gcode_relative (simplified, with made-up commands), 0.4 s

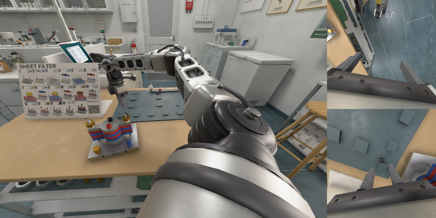R 511 -410 882, 0 0 -100, -93 36 0, 39. L 407 223 1171, 0 0 -100, 0 100 0, 110. Base. Head -62 36. Camera 81 -77 1210, 38 -71 -59, -88 -47 0

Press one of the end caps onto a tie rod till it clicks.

T1 G91 G1 X0.5 Y-5.4 Z-22.7
